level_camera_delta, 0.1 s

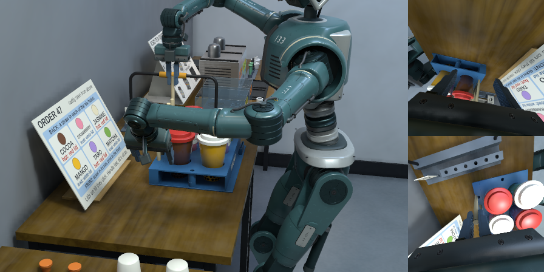R -97 529 1781, 0 100 0, 98 0 -18, 11. L -126 622 1363, 11 82 56, -98 1 19, 83. Base. Camera 769, 1 38 93, 100 -1 0

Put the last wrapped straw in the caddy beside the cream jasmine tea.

R500500500500500500498 L500500500 B500500500
